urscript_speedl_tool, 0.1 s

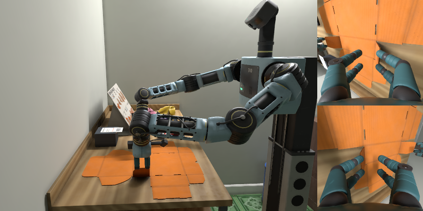R -82 409 1122, 3 85 -53, 5 -53 -85, 30, tips 19 -21 130, 19 25 131, -19 25 131, -19 -21 130. L -65 409 852, -3 84 53, 5 54 -84, 30, tips 19 21 129, 19 -25 131, -19 -25 131, -19 21 129. Base. Camera 490, 0 22 98, 100 1 0

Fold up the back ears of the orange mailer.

speedl(in_tool([0.000, 0.058, 0.012, 0.00, 0.00, 0.00]), a=5) # right
rq_move(188) # right
set_thumb([0.000, 0.000, 0.000]) # right
set_index([0.000, 0.000, 0.000]) # right
set_middle([0.000, 0.000, 0.000]) # right
set_ring([0.000, 0.000, 0.000]) # right
speedl(in_tool([-0.003, -0.059, 0.016, 0.00, 0.00, 0.00]), a=5) # left
rq_move(186) # left
set_thumb([0.002, 0.012, 0.009]) # left
set_index([0.000, 0.000, 0.000]) # left
set_middle([0.000, 0.000, 0.000]) # left
set_ring([0.000, 0.006, 0.011]) # left
set_base([0.000, 0.000, 0.00])
